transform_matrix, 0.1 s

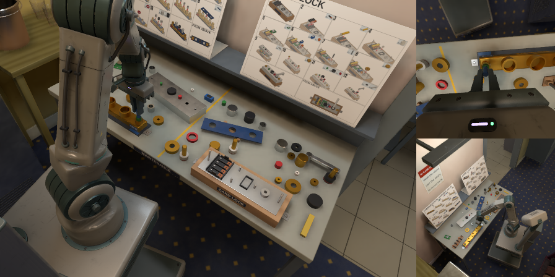R 419 71 90, 0 0 -100, 23 97 0, 12. Base. Camera -171 -319 745, 65 15 -75, 34 -93 11
matrix: -0.973 0.231 -0.001 0.419 0.231 0.973 0.003 0.071 0.002 0.003 -1.000 0.090; gripper: 0.012
base: 0.000 0.000 0.000

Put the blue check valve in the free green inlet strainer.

matrix: -0.973 0.229 0.000 0.419 0.229 0.973 0.003 0.071 0.000 0.003 -1.000 0.084; gripper: 0.000
